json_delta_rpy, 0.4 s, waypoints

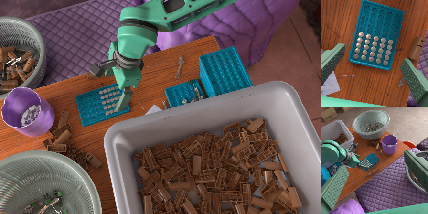R 354 -25 408, 40 74 -54, 89 -45 4, 104. L 359 244 57, 40 5 -91, 2 -100 -4, 104. Camera 319 618 802, -8 -35 -93, -95 31 -4

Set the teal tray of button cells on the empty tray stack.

{"right": {"position": {"x": -0.5, "y": 0.0, "z": -0.1}, "rotation": {"roll": 0.0, "pitch": 0.0, "yaw": 0.1}}, "left": {"position": {"x": 23.4, "y": -1.0, "z": -31.8}, "rotation": {"roll": 2.4, "pitch": 0.2, "yaw": 0.0}}}
